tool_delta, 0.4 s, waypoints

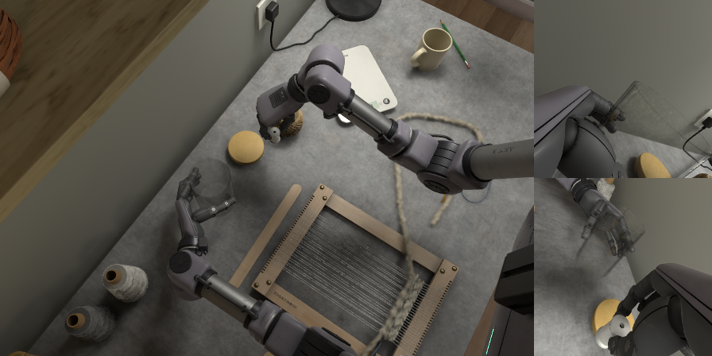R 13 900 477, -2 100 2, -95 -2 -31, 3, tips 15 34 124, 22 61 125, 5 44 64, -12 42 56, -27 39 52. L -133 926 345, 57 26 78, 80 1 -60, 94, tips 15 11 123, 26 -102 125, 5 -95 127, -15 -94 123, -38 -94 107. Base. Camera 1009, 0 93 37, 100 0 0

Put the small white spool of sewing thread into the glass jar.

R515535462493495465497t502509498i499491497m500500500r500500500l500500500 L497502501500500500484t498473504i504512503m499511500r497505500l500500500 B500500500
